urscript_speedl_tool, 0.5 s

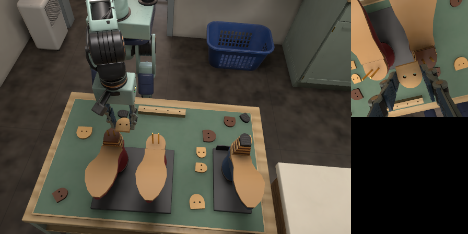R -124 655 441, 0 100 1, -100 0 5, 44. Base. Camera 932, 4 82 58, 100 -5 0

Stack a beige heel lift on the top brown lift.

speedl(in_tool([0.060, 0.076, 0.014, 0.00, 0.00, 0.00]), a=5)
rq_move(195)
set_base([0.000, 0.000, 0.000])
